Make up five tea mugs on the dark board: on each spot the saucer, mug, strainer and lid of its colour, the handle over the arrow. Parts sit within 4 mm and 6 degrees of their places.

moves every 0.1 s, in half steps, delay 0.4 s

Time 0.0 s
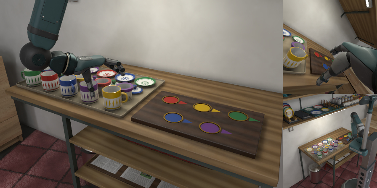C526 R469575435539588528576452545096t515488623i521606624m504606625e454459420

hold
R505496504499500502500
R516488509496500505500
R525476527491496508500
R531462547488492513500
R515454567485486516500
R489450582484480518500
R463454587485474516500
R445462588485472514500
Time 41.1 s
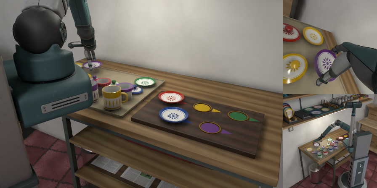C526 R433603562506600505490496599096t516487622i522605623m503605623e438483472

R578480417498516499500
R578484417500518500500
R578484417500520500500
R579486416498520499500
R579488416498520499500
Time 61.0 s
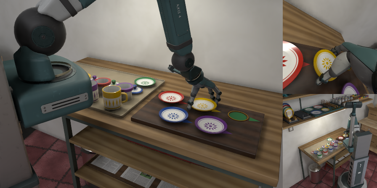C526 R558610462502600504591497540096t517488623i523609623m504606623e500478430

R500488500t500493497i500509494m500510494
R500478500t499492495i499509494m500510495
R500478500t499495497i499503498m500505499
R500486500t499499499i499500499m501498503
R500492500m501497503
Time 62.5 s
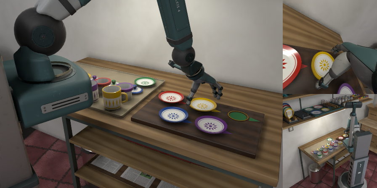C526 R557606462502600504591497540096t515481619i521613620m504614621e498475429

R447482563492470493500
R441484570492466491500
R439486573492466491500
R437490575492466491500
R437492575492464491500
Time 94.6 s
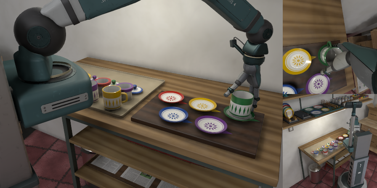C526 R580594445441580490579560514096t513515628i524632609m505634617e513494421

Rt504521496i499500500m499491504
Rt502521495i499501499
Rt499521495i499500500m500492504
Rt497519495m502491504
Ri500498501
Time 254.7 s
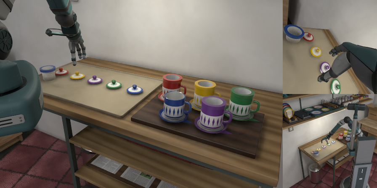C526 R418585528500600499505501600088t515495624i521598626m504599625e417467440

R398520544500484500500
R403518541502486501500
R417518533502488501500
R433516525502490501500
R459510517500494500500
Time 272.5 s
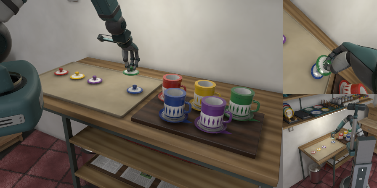C526 R490586505500600500555500584012t516533624i521560625m504559625e447466429

R601470437500522500500
R599474437500522500500
R599476437500520500500
R602480435498520499500
R602484435501520498500
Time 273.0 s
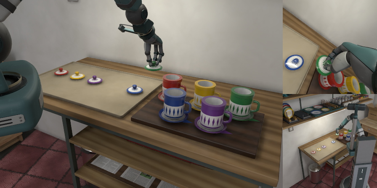C526 R518575488499600500571500570012t515533624i521560625m504560625e454463419

R602488435501518498500
R602494435500518500500
R600498435500518500500
R600502435501518498500
R600506435501516498500
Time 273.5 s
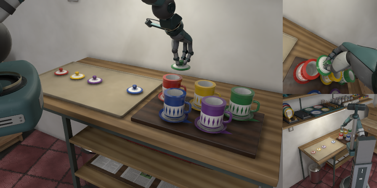C526 R541571474500600500582500557012t515533624i521560625m504560625e463466413

R599512437500516500500
R599518439500516500500
R589522444501512498500
R572524451501510498500
R551520465501506498500
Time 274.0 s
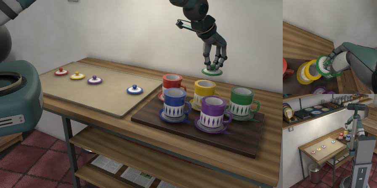C526 R567571458500600500590500543012t515533624i521560625m504560625e476476408

R527514481501504498500
R511506491
R504502495
hold
R500500500500500500500
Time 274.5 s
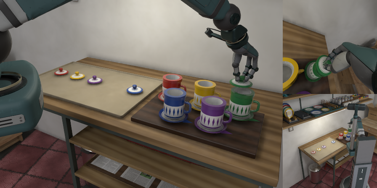C526 R586577446500600500594500534012t515533624i521560625m504560625e485488405

R500500500
hold
hold
R500506500
R500512500
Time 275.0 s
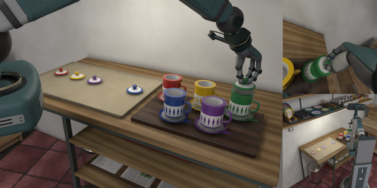C526 R587577446500600500594500534012t515533624i521560625m504560625e485488405

R498520499
R498522499
R500516500
R500508500
R500504500
hold
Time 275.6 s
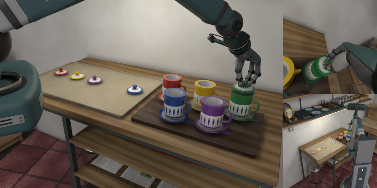C526 R587581446500600500594500534012t515533624i521560625m504560625e486490405

hold
hold
Rt500506498i500496499m500497499
Rt501500500i500499500m500499500
Rt500498500i500502500m500502500
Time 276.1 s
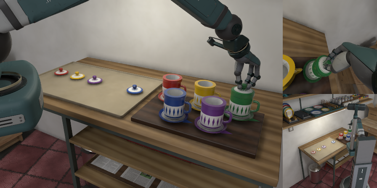C526 R587582446500600500594500534012t515533624i521560625m504560625e486491406

Rt500496500i500504500m500504500
Rt500493500i500508500m500510500
Rt500493500i500508500m500509500
Rt500496500i500505500m500505500
Ri500501500
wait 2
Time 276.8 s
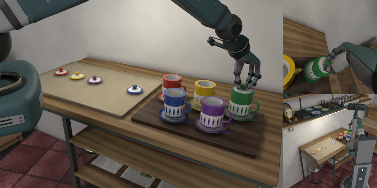C526 R587582446500600500594500534027t515526624i521567625m504568626e486491406

R500486500
R496470501
R477458514500496500500
R451458529500492500500
R428468544500490500500
R412482554500488500500
R404492558499484502500
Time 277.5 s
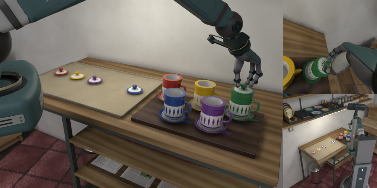C526 R586578446500600500594500534030t515524624i521568625m504569626e484487405

R404498560499484502500
R404502560499484502500
R401506561499484502500
R401506561500482500500
R403508562500482500500
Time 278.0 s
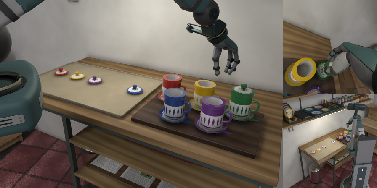C526 R565573458500600500590500545030t515524624i521568625m504569626e472473409

R403510562499482502500
R402512560499482502500
R402512560500480500500
R401512561500480500500
R401512561499480502500
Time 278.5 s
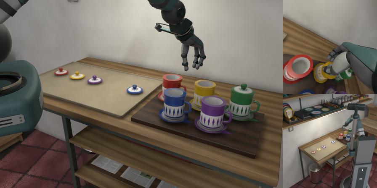C526 R540574473500600500581500558030t515524624i521568625m504569626e462466415

R401514561499480502500
R401516561500478500500
R401516561502478501500
R399518561500478500500
R401518561500478500500
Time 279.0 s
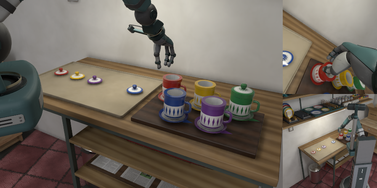C526 R515578488500600500569500572030t515524624i521568625m504569626e452463421

R402518560499480502500
R399518561501480503500
R399518561502478501500
R402518560500478500500
R402520558500478500500
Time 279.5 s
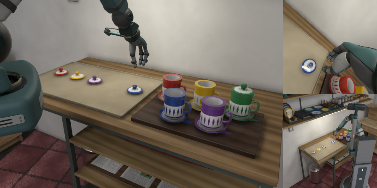C526 R489582504500600500554500584030t515524624i521568625m504569626e444464429

R400520559500478500500
R400522559502480501500
R400522559502480501500
R402522558500480500500
R402524558500480500500
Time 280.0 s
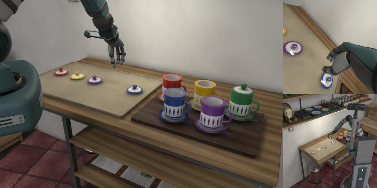C526 R464587519500600500536500593030t515524624i521568625m504569626e435469438

R402524558502482501500
R402524558502482501500
R403524556500482500500
R408526553500484500500
R421524545502488501500
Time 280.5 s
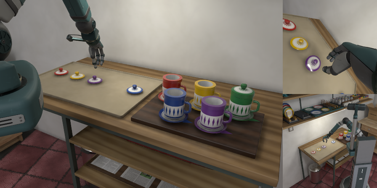C526 R439593534500600500518500598030t515524624i521568625m504569626e425477447

R437520535502490501500
R460512521
R480506511500496500500
R492502504
R495500503
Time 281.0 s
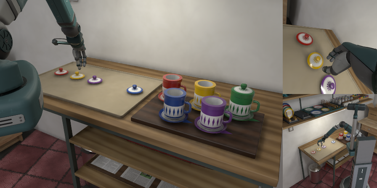C526 R417600547500600500504500600030t515524624i521568625m504569626e416487455

hold
hold
R501500498
hold
R500502500
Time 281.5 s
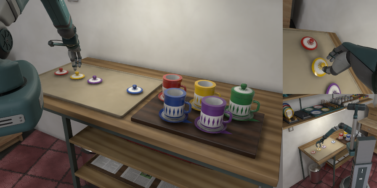C526 R412601550500600500501500600030t515524624i521568625m504569626e415489456

R500510500
R501522498
R501534498
R500540500
R500530500
R500516500
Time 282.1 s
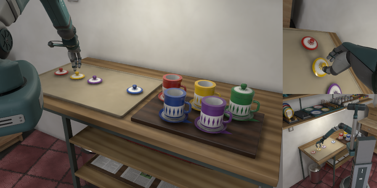C526 R412604550500600500501500600030t515524624i521568625m504569626e415491456

R501506498
hold
R500500500
hold
Rt500505500i500496500m500494500
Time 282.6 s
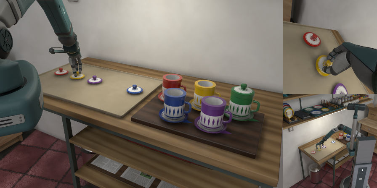C526 R412610549500600500501500600030t515524624i521568625m504569626e415495458

hold
Rt500505500i500496500m500494500
Rt500505500i500496500m500494500
Rt500504500i500496500m500494500
Rt500504500i500496500m500494499
Rt500499500i500495500m501499499
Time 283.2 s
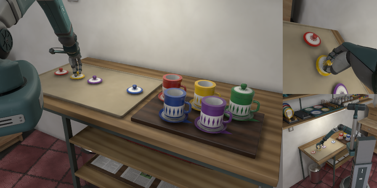C526 R412610550500600500501500600021t515529624i521565625m504563626e415495458

Rt500501499i500499500m501498499
Rt500507498i500498499m501497499
Rt501513497i500496498m500495499
Rt501515496i500493497m500495498
Rm500494498
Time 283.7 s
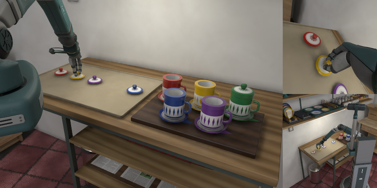C526 R412610550500600500501500600015t515530625i521560626m504559625e415495458

hold
Rt500509498i499495499m500495498
hold
hold
R500498500
R503486499
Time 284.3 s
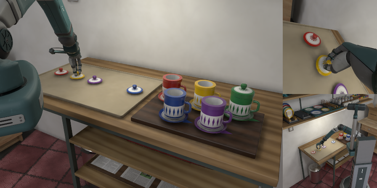C526 R412610550500600500501500600012t516532624i522560625m504558626e415495458

R508472496500502500500
R528460484500506500500
R552456468500510500500
R572454456500512500500t501511497i500494498
R583454448500514500500t501512496
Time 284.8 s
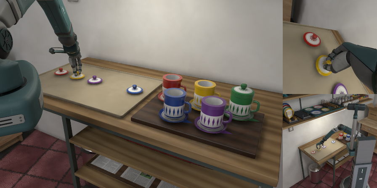C526 R413608549500600500501500600013t516532625i521560625m504558626e415493457

R591454444500516500500t501514496i500493498m501494498
R593456443500518500500
R596462442498518499500i499493497
R598464442498520499500t501513496i499492497m500494497
R598466442500520500500
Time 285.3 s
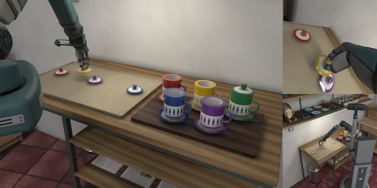C526 R429597540500600500512500599012t516532624i521560625m504558626e423479449

R598468440500520500500
R598470440498520499500
R600472441498520499500
R600474441500522500500
R600476441500522500500
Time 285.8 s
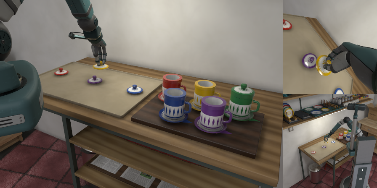C526 R453587525500600501529499596012t516533624i521560625m504558626e432468438

R601478439500522500500
R601480439498522499500
R601484439498522499500
R601484439500522500500
R601486437500522500500
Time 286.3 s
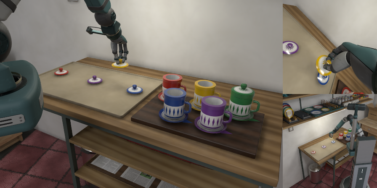C526 R478580510500600501547500588012t516533624i521560625m504558626e441463428

R601486437500522500500
R601490437500522500500
R601492437500520500500
R601494437498520499500
R601494437501520498500
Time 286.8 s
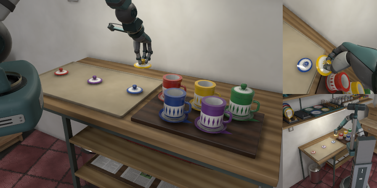C526 R504576494499600500564500577012t516533624i521560625m504558626e449462421

R602498435501520498500
R600502435501520498500
R599504437500518500500
R594508439500518500500
R581510448500516500500
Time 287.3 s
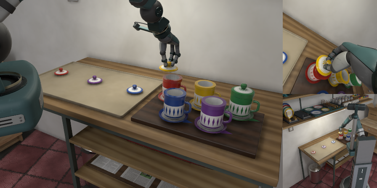C526 R530575479500600500578500563012t516533624i521560625m504558626e459465415

R564512457501512498500
R540508473
R519504485
R508500494500502500500
R503502497
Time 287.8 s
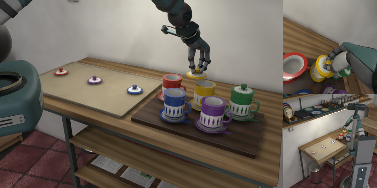C526 R553577465499600500587501550012t516533624i521560625m504558626e470472411

hold
R501500498
hold
hold
R500506500
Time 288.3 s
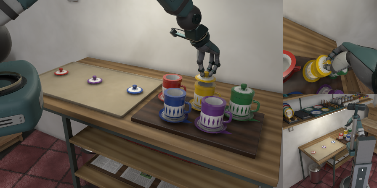C526 R558578462500600500588500547012t516533624i521560625m504558626e472473411

R500512500t500513496
R500520500
R502522501
R502516501
R500508500
hold
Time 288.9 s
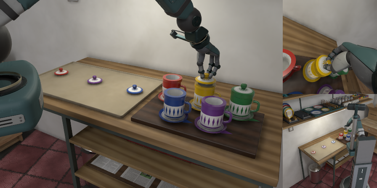C526 R558581462500600500588500548012t516533624i521560625m504558626e472474411

hold
R500500500
hold
Rt500510497i500495498m501496498
R500500500t500503499i500498499m500499499
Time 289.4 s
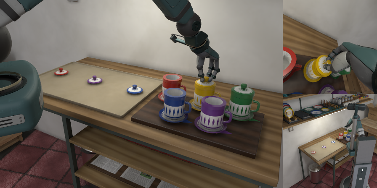C526 R558583462500600500588500548012t516533624i521560625m504558626e473475412

Rt500499500i500501500m500501500
Rt500497500i500503500m500503500
Rt500495500i500505500m500505500
Rt500492499i500509500m500511499
Rt500494500i500506501m500508500
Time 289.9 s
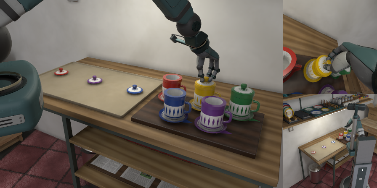C526 R558583462500600500588500548014t516532625i521561625m504559626e473476412

Rt500497500i500503500m500505500
hold
hold
R500486500
R496472501
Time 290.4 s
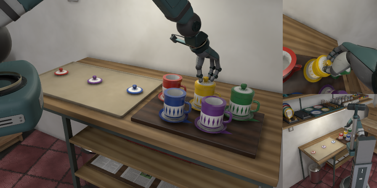C526 R558583462500600500588500548030t515524624i521569625m504569626e473476412

R477460512500496500500
R456456526500492500500
R432468544500486500500
R414484555500484500500
R406498559500482500500
R404504560500480500500
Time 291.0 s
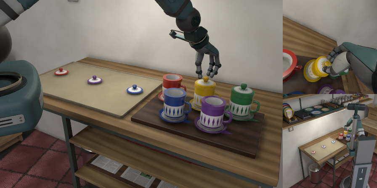C526 R555577464500600500587500549030t515524624i521569625m504569626e469470411

R403510562499480502500
R403514562499480502500
R403514562500480500500
R404516560500480500500
R403518562499480502500
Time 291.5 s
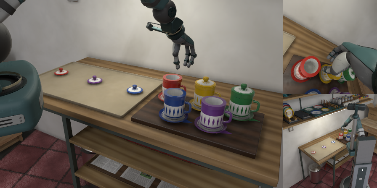C526 R532574477501600500578500562030t515524624i521569625m504569626e458464416

R403522562499480502500
R404522560500480500500
R404524560502478501500
R404524560502478501500
R404526560500478500500
